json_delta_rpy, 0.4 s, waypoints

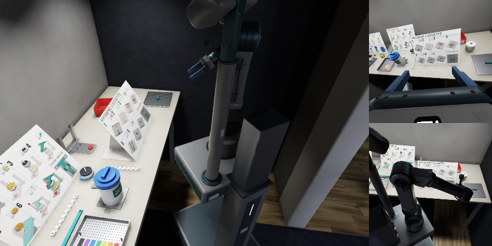R 366 28 396, 21 80 -56, 92 -36 -17, 110. Base. Camera -562 528 879, 71 -36 -61, -44 -90 1

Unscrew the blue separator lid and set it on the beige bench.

{"arm": {"position": {"x": -0.1, "y": -0.5, "z": -0.4}}, "base": {"forward": 7.8, "left": 0.1, "turn_left": 2.3}}
